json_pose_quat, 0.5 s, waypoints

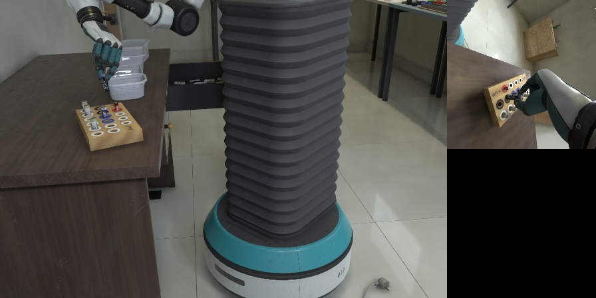R 523 -194 853, 39 10 -92, -20 98 2, 2, tips 17 34 124, 16 59 125, 7 45 63, -10 43 56, -22 41 51. Base. Camera 1106 797 1141, -65 -63 -42, -68 73 -3
{"arm": {"position": [0.523, -0.194, 0.853], "rotation": [0.202, -0.098, 0.974, 0.031], "gripper": 0.002, "thumb": [0.017, 0.034, 0.124], "index": [0.016, 0.059, 0.125], "middle": [0.007, 0.045, 0.063], "ring": [-0.010, 0.043, 0.056], "little": [-0.022, 0.041, 0.051]}, "base": [0.000, 0.000, 0.000]}

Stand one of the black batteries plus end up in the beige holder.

{"arm": {"position": [0.545, -0.200, 0.821], "rotation": [0.241, -0.112, 0.964, 0.031], "gripper": 0.000, "thumb": [0.019, 0.039, 0.123], "index": [0.017, 0.054, 0.124], "little": [-0.021, 0.041, 0.051]}}
